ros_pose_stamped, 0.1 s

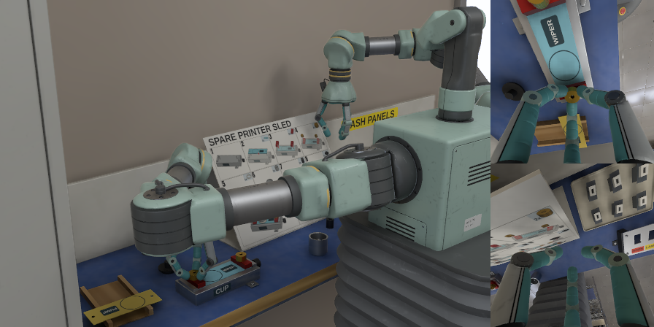R 527 -182 220, 0 0 -100, -70 -72 0, 35, tips 0 -25 146, 22 12 147, -22 13 147. L 334 404 56, 0 -1 -100, -95 -32 0, 17, tips 0 16 146, 14 -8 146, -15 -9 146. Base. Camera -637 947 672, 78 -54 -32, -57 -82 -1
right_pose: {position: {x: 0.5267, y: -0.1815, z: 0.2204}, orientation: {x: -0.927, y: 0.376, z: -0.001, w: 0.001}}
right_gripper: {position: 0.0348}
right_thumb: {thumb_x: 0.0000, thumb_y: -0.0255, thumb_z: 0.1462}
right_index: {index_x: 0.0217, index_y: 0.0125, index_z: 0.1467}
right_middle: {middle_x: -0.0220, middle_y: 0.0132, middle_z: 0.1468}
left_pose: {position: {x: 0.3337, y: 0.4039, z: 0.0564}, orientation: {x: 0.814, y: -0.581, z: 0.001, w: 0.002}}
left_gripper: {position: 0.0173}
left_thumb: {thumb_x: 0.0000, thumb_y: 0.0164, thumb_z: 0.1456}
left_index: {index_x: 0.0139, index_y: -0.0081, index_z: 0.1458}
left_middle: {middle_x: -0.0148, middle_y: -0.0091, middle_z: 0.1455}
base: {forward: 0.0000, left: 0.0000, turn_left: 0.000}

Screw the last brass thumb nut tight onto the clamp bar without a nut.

right_pose: {position: {x: 0.5268, y: -0.1814, z: 0.2203}, orientation: {x: -0.927, y: 0.376, z: -0.001, w: 0.001}}
right_gripper: {position: 0.0346}
right_thumb: {thumb_x: 0.0000, thumb_y: -0.0252, thumb_z: 0.1462}
right_index: {index_x: 0.0219, index_y: 0.0127, index_z: 0.1468}
right_middle: {middle_x: -0.0212, middle_y: 0.0132, middle_z: 0.1461}
left_pose: {position: {x: 0.3338, y: 0.4041, z: 0.0560}, orientation: {x: 0.804, y: -0.594, z: 0.001, w: 0.002}}
left_gripper: {position: 0.0029}
left_thumb: {thumb_x: 0.0000, thumb_y: 0.0026, thumb_z: 0.1388}
left_index: {index_x: -0.0030, index_y: 0.0013, index_z: 0.1357}
left_middle: {middle_x: 0.0015, middle_y: 0.0010, middle_z: 0.1356}
base: {forward: 0.0001, left: 0.0000, turn_left: -0.001}
